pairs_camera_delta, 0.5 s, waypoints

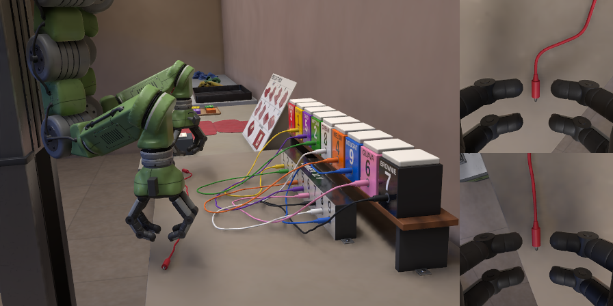R -127 165 967, 6 97 24, 99 -2 -13, 23, tips 19 -19 131, 18 20 131, -18 20 131, -18 -20 131. L -139 5 1587, 5 97 24, -84 17 -52, 23, tips 18 20 131, 18 -20 130, -18 -20 131, -18 20 131. Base. Camera 447, -5 -97 -24

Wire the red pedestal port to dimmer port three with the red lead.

R: position x=+5 y=+55 z=+32 rotation rx=+0.0 ry=-0.1 rz=+0.2 grip=-10 thumb thumb_x=+0 thumb_y=+5 thumb_z=+0 index index_x=+0 index_y=-6 index_z=+0 middle middle_x=+0 middle_y=-6 middle_z=+0 ring ring_x=+0 ring_y=+7 ring_z=+0 | L: position x=+7 y=+67 z=+10 rotation rx=-0.3 ry=-0.8 rz=-0.5 grip=-9 thumb thumb_x=+0 thumb_y=-4 thumb_z=+0 index index_x=+0 index_y=+6 index_z=+0 middle middle_x=+0 middle_y=+6 middle_z=+0 ring ring_x=+0 ring_y=-6 ring_z=+0 | base forward=+0 left=+0 turn_left=+0.0
